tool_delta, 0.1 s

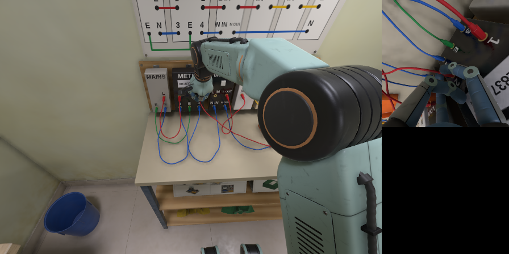R 39 399 568, -2 92 39, -5 -40 92, 18, tips 0 27 99, 8 -8 138, -9 -9 138. Base. Camera 535, 0 71 70, 100 0 0

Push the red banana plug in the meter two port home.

R500498500499500500495t500500501i484506494m518507494 B500500500
